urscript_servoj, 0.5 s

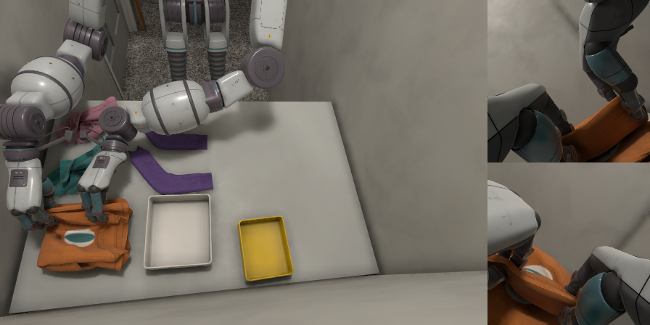R joints 19 20 11 101 21 -55 -3, 721 -432 81, 34 -3 -94, 94 -6 34, 1, tips 22 44 154, 32 65 155, 6 65 156. L joints 60 -1 -89 75 -37 -68 96, 727 -310 87, 71 -12 -69, -68 12 -72, 2, tips 22 -41 154, 31 -65 155, 5 -62 155. Torso joints 548. Base. Camera 933 -42 822, -40 18 -90, 14 98 13
servoj([0.3394, 0.3422, 0.1865, 1.7604, 0.3750, -0.9580, -0.0600]) # right
rq_move(252) # right
set_thumb([0.022, 0.044, 0.154]) # right
set_index([0.032, 0.065, 0.155]) # right
set_middle([0.006, 0.065, 0.156]) # right
servoj([1.0543, -0.0112, -1.5540, 1.3109, -0.6427, -1.1916, 1.6797]) # left
rq_move(251) # left
set_thumb([0.022, -0.041, 0.154]) # left
set_index([0.031, -0.065, 0.155]) # left
set_middle([0.005, -0.062, 0.155]) # left
set_torso([0.548])
set_base([0.000, 0.000, 0.0000])

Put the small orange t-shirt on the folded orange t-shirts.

servoj([0.3149, 0.3413, 0.1926, 1.7776, 0.3783, -0.9517, -0.0600]) # right
rq_move(255) # right
set_thumb([0.024, 0.074, 0.142]) # right
set_index([0.028, 0.047, 0.146]) # right
set_middle([0.007, 0.054, 0.149]) # right
servoj([1.0390, -0.0060, -1.5584, 1.3270, -0.6568, -1.2049, 1.6791]) # left
rq_move(255) # left
set_thumb([0.024, -0.071, 0.142]) # left
set_index([0.029, -0.045, 0.146]) # left
set_middle([0.006, -0.052, 0.150]) # left
